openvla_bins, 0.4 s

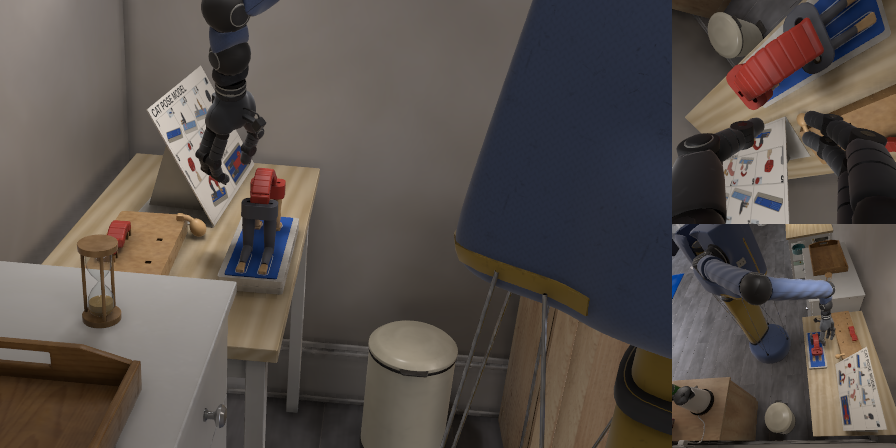R -215 -124 1703, -7 72 69, -67 48 -57, 51, tips 0 -38 176, 15 36 178, -15 37 178. Base. Camera 801, 6 -91 -41

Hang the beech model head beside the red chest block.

105 142 147 134 85 92 87 128 128 128 128 128 128 128 128 128 128 128 128
